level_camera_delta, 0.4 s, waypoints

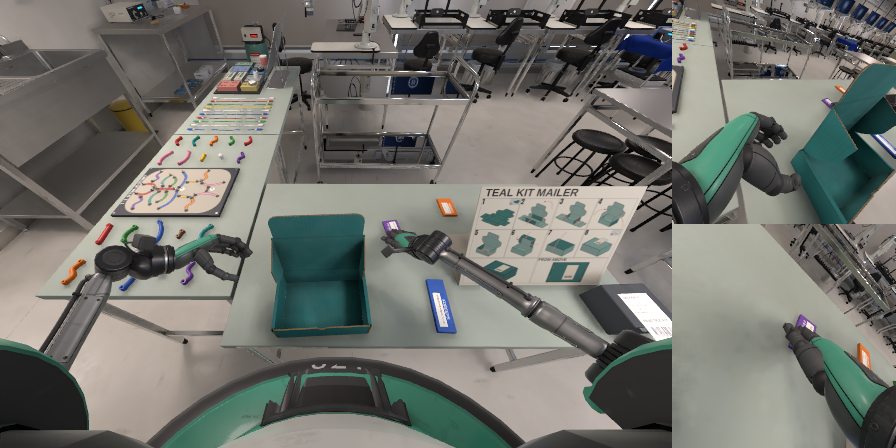R 204 642 368, 1 100 -9, -10 9 99, 30, tips 56 104 75, 27 143 97, 5 155 101, -18 145 98, -40 123 85. L -235 489 268, 74 64 -18, -16 -8 -98, 57, tips 15 -10 124, 20 -83 125, 4 -83 125, -12 -83 122, -28 -85 109. Base. Head 0 50. Camera 1428, 0 78 63, 100 0 0

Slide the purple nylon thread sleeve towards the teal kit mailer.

R496504459498500500498t501500499i500500500m500496504l500500500 L500500500500500500499t500500500i500500500r500500500l499501501 B500500500
